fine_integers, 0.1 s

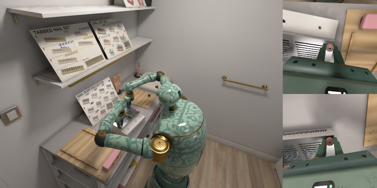R 540 -215 109, 0 0 -100, -1 -100 0, 24. L 474 38 110, 1 0 -100, 19 98 1, 24. Base. Camera 12 754 971, 33 -77 -55, -90 -43 7
54003,-21535,10934,31375,-124,-3,2362,47413,3785,10959,3028,31209,84,2363,0,0,0

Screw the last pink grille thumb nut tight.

54066,-21552,10875,30659,-7065,-36,2068,47280,3679,11004,9840,29768,59,2058,-1,5,2
